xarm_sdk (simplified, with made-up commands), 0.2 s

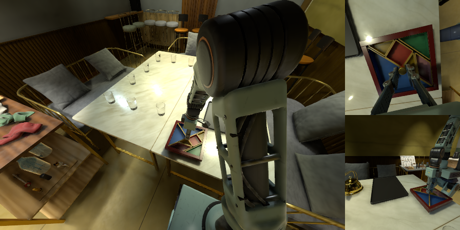R 382 223 67, 0 1 -100, -99 -10 -1, 25. Base. Camera -7 165 677, 62 26 -74, 38 -92 0
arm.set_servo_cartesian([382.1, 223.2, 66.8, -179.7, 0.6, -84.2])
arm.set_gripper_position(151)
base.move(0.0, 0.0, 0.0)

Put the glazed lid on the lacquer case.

arm.set_gripper_position(376)
